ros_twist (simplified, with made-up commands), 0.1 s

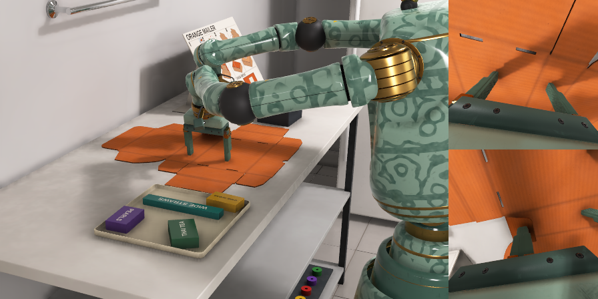R 654 -78 50, 2 -6 -100, -4 100 -6, 0. L 591 57 16, 1 -18 -98, 100 5 0, 100. Base. Camera -157 1545 632, 40 -85 -34, -90 -43 1

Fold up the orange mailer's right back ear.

right_twist: {linear: {x: -0.001, y: 0.029, z: -0.074}, angular: {x: 0.00, y: 0.00, z: 0.00}}
right_gripper: {position: 0.000}
left_twist: {linear: {x: 0.000, y: 0.000, z: 0.000}, angular: {x: 0.00, y: 0.00, z: 0.00}}
left_gripper: {position: 0.100}
cmd_vel: {linear: {x: 0.000, y: 0.000}, angular: {z: 0.00}}
